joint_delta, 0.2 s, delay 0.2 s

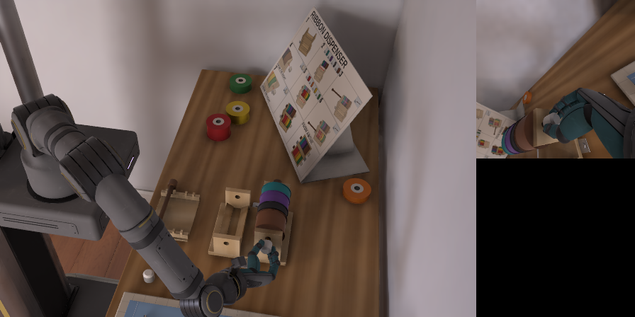R joints 44 66 15 81 62 64 -17, 531 -60 80, 2 100 -1, 77 -2 -64, 15, tips 13 27 104, 17 55 105, 3 55 105. Torso joints 574. Base. Camera 599 -746 1024, -13 70 -70, 98 18 0

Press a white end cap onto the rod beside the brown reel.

R500500501503501498498485t501523490i500483494m501491496
